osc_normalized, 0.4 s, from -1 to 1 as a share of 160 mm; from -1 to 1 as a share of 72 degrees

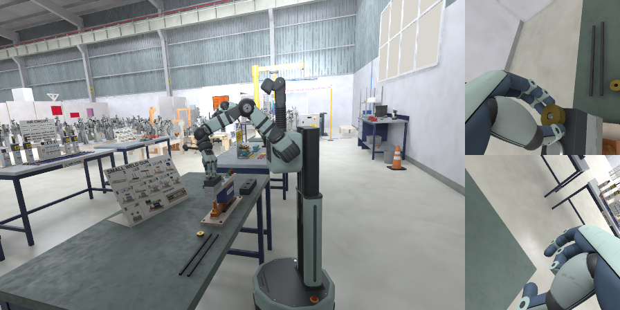R 510 -410 313, 0 0 -100, 98 -20 0, 26, tips 13 13 91, 13 66 91, 5 37 62, -8 34 55. L 465 359 231, 1 1 -100, 41 -91 0, 22, tips 12 -20 104, 20 -55 106, 5 -55 104, -8 -36 47. Base. Camera 392 1399 518, -3 -98 -19, -100 4 -6

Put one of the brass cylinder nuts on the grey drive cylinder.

[0.003, -0.001, -0.002, 0.000, 0.000, 0.000, 0.36, 0.000, 0.000, 0.000, 0.000, 0.000, 0.000, 0.000, 0.000, 0.000, 0.000, 0.000, 0.000, -0.004, 0.004, -0.003, -0.001, 0.006, -0.327, 0.82, 0.000, 0.000, 0.000, 0.000, 0.000, 0.000, 0.000, 0.000, 0.000, 0.000, 0.000, 0.000, 0.000, 0.000, 0.000]
